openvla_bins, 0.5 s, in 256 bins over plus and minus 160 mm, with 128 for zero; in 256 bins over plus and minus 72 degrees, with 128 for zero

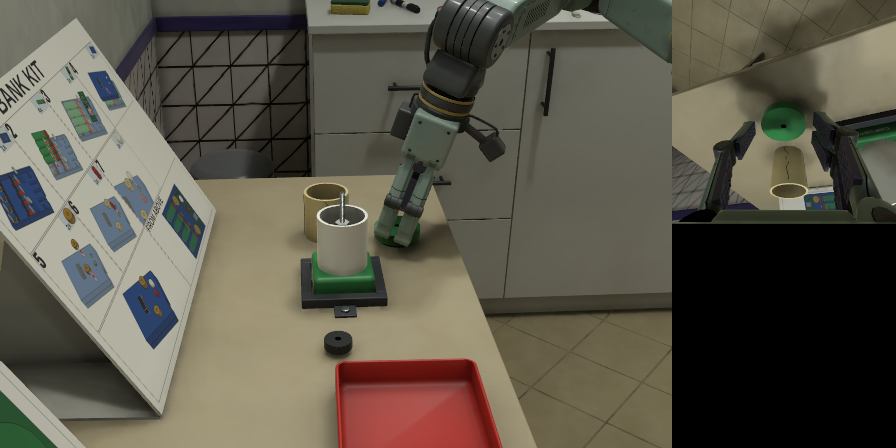R 82 -13 1002, -28 82 50, -25 44 -86, 72. Camera 474, -1 -89 -45

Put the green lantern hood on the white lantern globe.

128 133 131 128 128 128 152
